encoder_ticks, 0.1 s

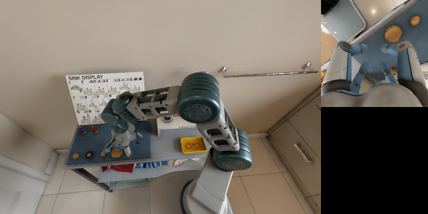R joints 39 -110 28 96 0 56 61, 319 287 92, 0 -1 -100, 98 19 0, 52, tips 0 -36 158, 36 0 158, 0 35 157, -35 0 157. Torso joints 579. Base. Head -5 50. Camera 17 157 727, 64 -6 -77, -9 -100 0
2489,792,2370,3138,2050,2690,2739,52,0,-36,158,36,0,158,0,35,157,-35,0,157,579,0,0,2048,1991,2617

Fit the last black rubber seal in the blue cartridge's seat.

2397,849,2438,3034,2048,2720,2666,52,0,-35,158,35,0,158,0,35,157,-35,0,157,579,0,0,2048,1991,2617
